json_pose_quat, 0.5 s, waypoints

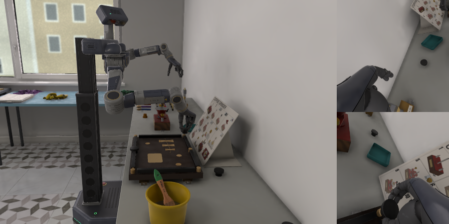R 473 -343 98, 1 0 -100, 69 72 1, 36, tips 15 21 124, 24 72 125, 6 72 125, -10 42 56, -22 42 51. L 490 340 309, 0 0 -100, -76 65 0, 96, tips 15 12 123, 24 -106 124, 6 -107 125, -10 -41 66, -22 -39 60. Base. Camera 243 -1668 555, 10 96 -26, 100 -10 2
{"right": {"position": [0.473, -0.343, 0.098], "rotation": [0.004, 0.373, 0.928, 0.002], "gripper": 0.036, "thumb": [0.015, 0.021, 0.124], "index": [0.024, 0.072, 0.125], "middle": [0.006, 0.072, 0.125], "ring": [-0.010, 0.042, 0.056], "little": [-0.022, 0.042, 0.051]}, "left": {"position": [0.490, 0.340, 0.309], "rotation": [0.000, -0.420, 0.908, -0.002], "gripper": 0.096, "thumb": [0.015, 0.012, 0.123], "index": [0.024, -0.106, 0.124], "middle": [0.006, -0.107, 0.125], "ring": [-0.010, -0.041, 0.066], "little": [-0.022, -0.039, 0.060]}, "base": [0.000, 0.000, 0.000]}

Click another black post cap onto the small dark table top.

{"right": {"position": [0.470, -0.342, 0.095], "rotation": [-0.001, 0.372, 0.928, 0.002], "gripper": 0.022, "thumb": [0.018, 0.049, 0.116], "index": [0.022, 0.058, 0.122], "middle": [0.006, 0.058, 0.120], "little": [-0.021, 0.041, 0.052]}, "left": {"index": [0.024, -0.106, 0.125], "ring": [-0.010, -0.041, 0.065], "little": [-0.021, -0.040, 0.058]}}
